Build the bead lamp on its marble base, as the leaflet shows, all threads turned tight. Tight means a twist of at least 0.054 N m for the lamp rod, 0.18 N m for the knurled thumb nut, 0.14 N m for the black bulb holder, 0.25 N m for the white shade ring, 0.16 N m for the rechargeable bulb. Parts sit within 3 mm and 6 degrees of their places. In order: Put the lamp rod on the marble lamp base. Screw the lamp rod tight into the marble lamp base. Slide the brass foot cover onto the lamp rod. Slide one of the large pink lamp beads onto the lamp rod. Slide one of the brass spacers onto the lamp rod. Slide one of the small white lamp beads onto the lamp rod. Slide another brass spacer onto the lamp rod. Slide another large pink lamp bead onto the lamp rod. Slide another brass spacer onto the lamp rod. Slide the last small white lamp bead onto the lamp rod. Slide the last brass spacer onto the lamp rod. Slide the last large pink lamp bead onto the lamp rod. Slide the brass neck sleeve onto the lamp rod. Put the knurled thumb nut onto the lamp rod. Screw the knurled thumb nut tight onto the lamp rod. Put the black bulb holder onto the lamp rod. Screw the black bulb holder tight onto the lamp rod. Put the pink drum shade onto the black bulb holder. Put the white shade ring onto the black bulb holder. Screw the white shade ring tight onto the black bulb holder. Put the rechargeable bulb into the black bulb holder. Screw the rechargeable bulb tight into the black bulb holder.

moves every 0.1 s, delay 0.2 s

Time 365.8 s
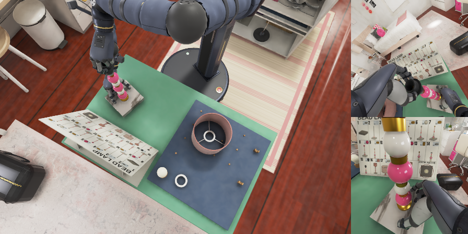C573 R435760359545581463436500423060t516496624i515598625m506543575r490541566l478539559e424687468 L437682357500600500534500594031t515477624i524431626m506431625r490459558l479460553e507608339

L499503498501553500500
L499503498501549501500
Rt490501500 L499502498501545500500r500498499l500499500e527513483
L498502498501540500500
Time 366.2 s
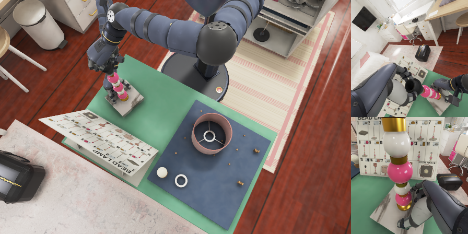C573 R435760359545581463436500423060t516496624i515597626m506543575r490541566l478539559e424688468 L437682357500600499592500540031t516477624i524431626m506431625r490458556l478459551e524611326

L498502498501537500500
L498502498501536500500
L498502498501537500500e500533491
Ri499498500 L498502498500538500500
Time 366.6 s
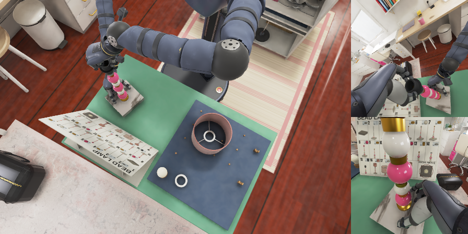C573 R434760359545581463436500423059t516496625i515597626m506543575r490541566l478539559e424688468 L437682357500600500598500482031t516477624i524431626m506431625r490457556l478458551e532618320

L499503498500540500500
L499503499500544499500
L498503499500548499500
L498503498501552499500e461513518
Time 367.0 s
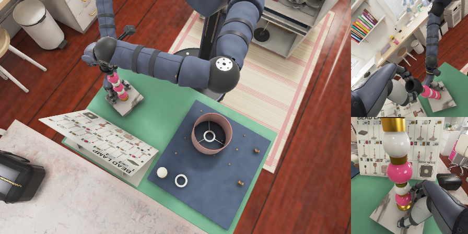C573 R434760359545581463436500423059t516496625i515597625m506543575r490541566l478539559e424687468 L437682357500600499573500432031t516477624i524431626m506431625r490457556l478458551e530631318

L499503499500555499500
L498503499500557499500
Ri498498500 L498503499500557499500e449500539
L499503499499557499500
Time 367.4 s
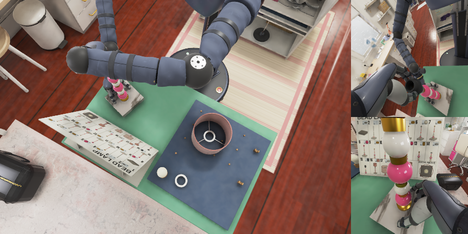C573 R434760359545581463436500423059t516496625i515597625m506543575r490541566l478539559e424687468 L437682357499600500504500400031t516477624i524430626m506431625r490457556l478458551e515638325

L499503499499555499500e458486544
L499503500499547498500e468474541
Rt490500498 L499502499498538499500e477466535
L499502498498533499500e483469533
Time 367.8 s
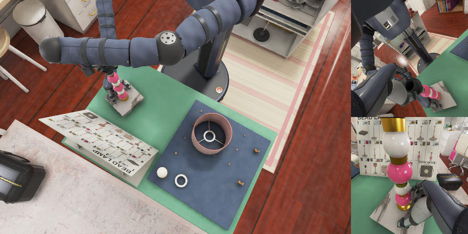C573 R434760359545581463436500423059t516496625i515597625m506543575r490541566l478539559e424687468 L437682357499600501431500428031t516477624i524430626m506431625r490457556l478458551e496637341

L499502498499525499500e488479525
hold
L499502498500503500500
hold
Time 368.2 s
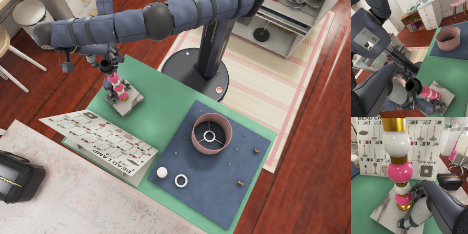C573 R435760360545581463436500423060t516496624i515598625m506543575r490541566l478539559e424688468 L437682357500600500407500462031t516477624i524430626m506431625r490457556l478458551e489625354

Rt490501500
Ri499498501 Lt500490498i499505499m500505499
Rt489501500 Lt501500500i500500501m500501500
L499502499500499500500t500502500i500498500m500499500
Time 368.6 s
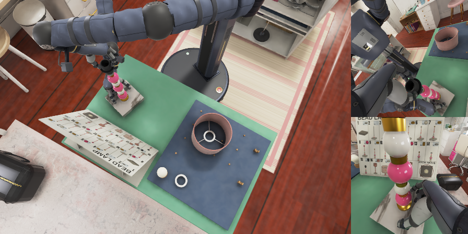C573 R435760359545581463436500423060t516496624i515597625m506543575r490541566l478539559e424688468 L437682357500600500407500463031t516477624i524430626m506431625r490457556l478458551e488625354

Rt489501499 Lt500502500i500497500m500497500
L498503499500487500500t500503500i500496500m500496500
L498503499500465500500t500503500i500496500m500496500e512507478
L499502498500450500500t500502500r500501502l500501501e524510462
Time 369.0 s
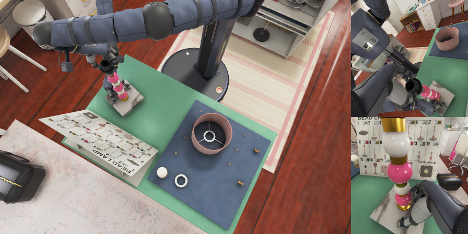C573 R434760359545581463436500423059t516496625i515597626m506543575r490541566l478539559e424687468 L437682357500600500408500460037t516480625i524428626m506428626r490457556l478458551e489625354

Ri499499500 L500502497501445500500r500502503l501502503
Ri499499499 L500502497501443500500t499500500r500502507l501503504e542505453
L499501499501443500500r500500505l501501505
Rt488501499 L499501499501443500500t499499500i500501500r500501503
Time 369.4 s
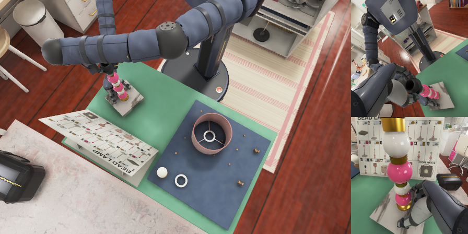C573 R434760359545581463436500423059t516496624i515597626m506543575r490541566l478539559e424688468 L437682357500600499467499406042t516482625i524424626m506425626r490459559l479460554e502628336

L499500499500444501500r500500502l500500503e550484470
Ri498499500 L500501499500444501500r500500502e547475479
L499501500501445501500r500500502l500500502
L499502500501448501500r500500502e529458501
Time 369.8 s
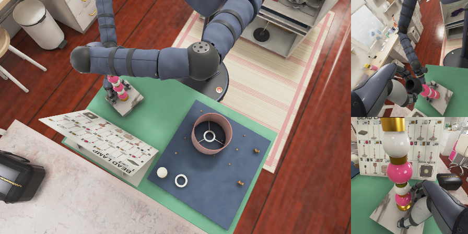C573 R434760359545581463436500423060t516496624i515597625m506543575r490541566l478539559e424687468 L437682356501600499538498408041t515481625i524425626m506425626r490459563l479461558e517626325

L499502500500453501500
L499502501500458501500r500501501e503437531
Ri499499501 L499502501500466501500
L499501498500474500500
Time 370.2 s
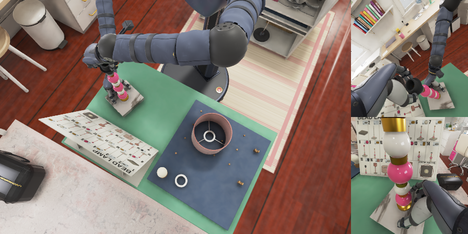C573 R435760359545581463436500423060t516496624i515597625m506543575r490541566l478539559e424687468 L437682357501600500590499457041t515481625i524425626m506425626r490459565l478461559e529609325

L499502498500479500500e490468533
Ri499498500 L499502498500480500500e494482521
L499502498500480500500e496490513
L499502499500480500500e496492511
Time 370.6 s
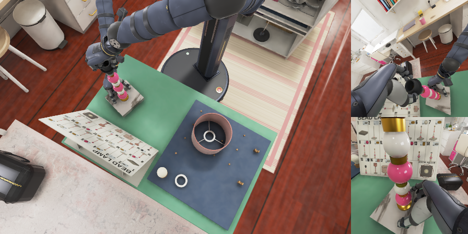C573 R435760360545581463436500423059t516497625i515597626m506543575r490541566l478539559e424687468 L437682357500600500600500494041t515481625i524425626m506425626r490460566l478461559e525589341

L498502500500475500500e494494510
Ri499499500 L498502500500469500500e493501505
L498503499500466500500e492507499
L498503498500460500500e486514495
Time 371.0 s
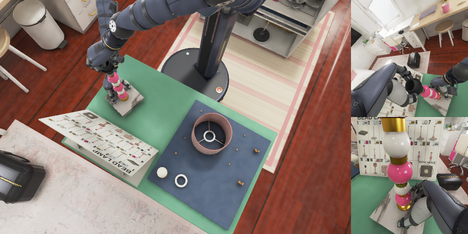C573 R435760359545581463436500423059t516496625i515597625m506543575r490541566l478539559e424687468 L437682357500600500596500527041t515481625i524425626m506425626r490460566l478461559e522586346

L498502498500451500500e477523494
L498502499500446500500e470532495
L498503500500444500500e466540496
L499503500501444499500e465545499
